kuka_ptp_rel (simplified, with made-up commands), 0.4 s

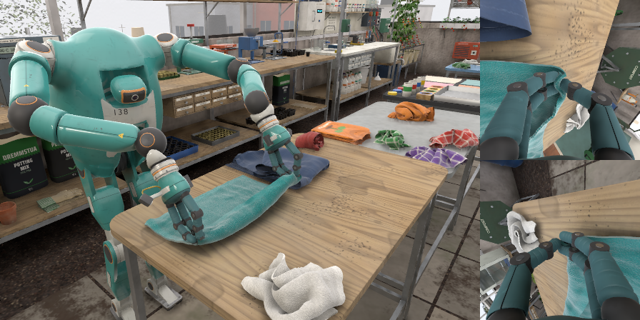R joints 73 39 -67 66 45 -53 -125, 709 -178 865, 65 0 -76, -76 1 -65, 0, tips 0 -7 145, 12 7 146, -12 4 146. L joints 78 40 -69 66 -130 56 57, 709 180 890, 61 2 -79, 79 7 61, 0, tips 0 7 143, 12 -10 145, -12 -9 145. Torso joints 481. Base. Camera 1230 -560 1317, -65 65 -39, 71 70 -1

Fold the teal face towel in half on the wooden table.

R: PTP_REL {A1 0.03, A2 0.04, A3 0.01, A4 0.20, A5 -0.05, A6 -0.15, A7 0.13}
L: PTP_REL {A1 -0.03, A2 0.20, A3 0.01, A4 0.44, A5 -0.08, A6 0.16, A7 0.21}
